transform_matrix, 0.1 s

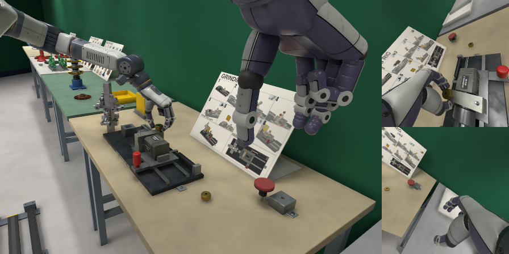R 501 -328 366, 0 0 -100, 98 17 0, 71, tips 15 4 124, 23 90 126, 6 90 125, -10 41 66, -22 39 59. L 510 291 119, 0 0 -100, -83 56 0, 29, tips 15 -25 124, 24 -68 125, 7 -69 125, -10 -41 66, -22 -40 59. Base. Camera 328 -535 466, 32 87 -38, 94 -33 4
right matrix: -0.173 0.985 0.001 0.501 0.985 0.173 0.000 -0.328 0.000 0.001 -1.000 0.366; gripper: 0.071; thumb: 0.015 0.004 0.124; index: 0.023 0.090 0.126; middle: 0.006 0.090 0.125; ring: -0.010 0.041 0.066; little: -0.022 0.039 0.059
left matrix: -0.564 -0.826 -0.005 0.510 -0.826 0.564 0.001 0.291 0.002 0.004 -1.000 0.119; gripper: 0.029; thumb: 0.015 -0.025 0.124; index: 0.024 -0.068 0.125; middle: 0.007 -0.069 0.125; ring: -0.010 -0.041 0.066; little: -0.022 -0.040 0.059
base: 0.000 0.000 0.000

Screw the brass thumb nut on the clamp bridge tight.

right matrix: -0.173 0.985 0.001 0.501 0.985 0.173 -0.001 -0.328 -0.001 0.001 -1.000 0.366; index: 0.023 0.089 0.126; middle: 0.006 0.089 0.125; ring: -0.010 0.041 0.065; little: -0.021 0.039 0.059
left matrix: -0.230 -0.973 -0.005 0.511 -0.973 0.230 -0.001 0.290 0.002 0.004 -1.000 0.119; little: -0.021 -0.040 0.059
